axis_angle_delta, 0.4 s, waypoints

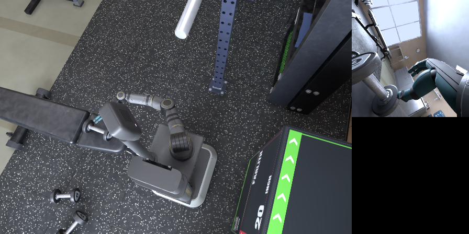R 74 577 612, -47 58 -66, -76 11 64, 54, tips 13 6 105, 18 73 106, 3 73 105. Camera -210 -201 2013, 30 20 -93, 34 -94 -10

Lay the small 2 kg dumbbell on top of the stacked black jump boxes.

position: -3.1 2.6 -6.5; rotation: -0.64 0.57 0.51 0.2; gripper: 5.4; thumb: 0.0 0.0 0.0; index: 0.0 0.0 0.0; middle: 0.0 0.0 0.0
